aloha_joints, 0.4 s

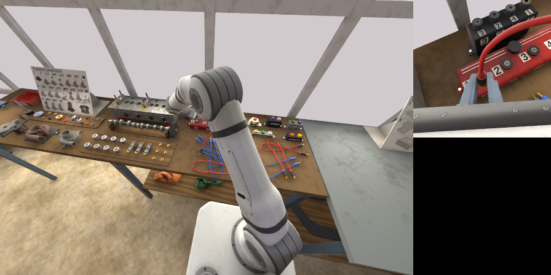R joints -43 39 93 -58 46 107, 620 341 118, 61 -27 -74, -39 -92 1, 15. Torso joints 495. Base. Head 10 50. Camera 0 164 672, 63 11 -77, 17 -98 0
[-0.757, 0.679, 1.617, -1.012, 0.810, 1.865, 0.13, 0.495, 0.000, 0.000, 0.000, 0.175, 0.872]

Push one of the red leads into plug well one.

[-0.738, 0.737, 1.544, -1.013, 0.803, 1.847, 0.00, 0.495, 0.000, 0.000, 0.000, 0.173, 0.872]
